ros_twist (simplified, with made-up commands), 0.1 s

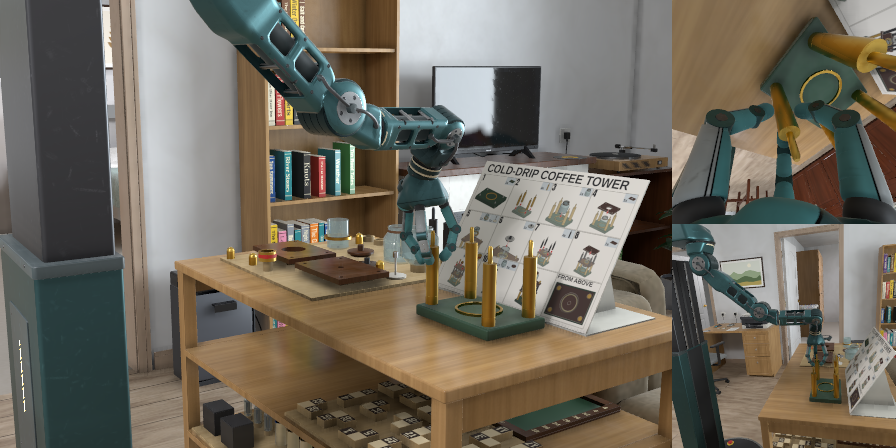R 579 101 938, 4 -21 -98, 20 -96 21, 28, tips 0 -23 152, 20 12 151, -19 11 151. Base. Camera -359 -1109 1273, 51 84 -18, 86 -52 -1

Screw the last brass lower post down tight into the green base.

twist: {linear: {x: 0.005, y: 0.002, z: 0.003}, angular: {x: 0.00, y: -0.02, z: 2.16}}
gripper: {position: 0.033}
thumb: {thumb_x: 0.000, thumb_y: 0.000, thumb_z: 0.000}
index: {index_x: 0.000, index_y: 0.000, index_z: 0.000}
middle: {middle_x: 0.000, middle_y: 0.000, middle_z: 0.000}
cmd_vel: {linear: {x: 0.000, y: 0.000}, angular: {z: 0.00}}
